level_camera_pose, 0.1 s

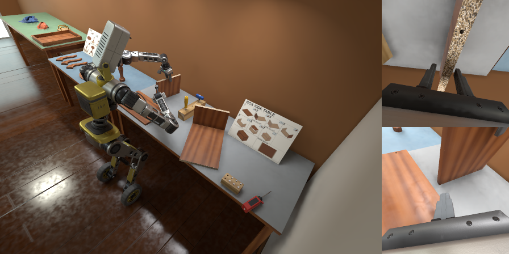R -176 947 1399, -7 60 80, 88 -34 33, 0. L -112 858 1581, 21 96 18, -66 0 75, 42. Base. Camera 1780, 6 66 75, 100 -9 0
R456737600493560580588466533000 L472715645521596518434500575042 B500500500

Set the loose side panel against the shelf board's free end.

R455737599493561579588466533000 L472720645
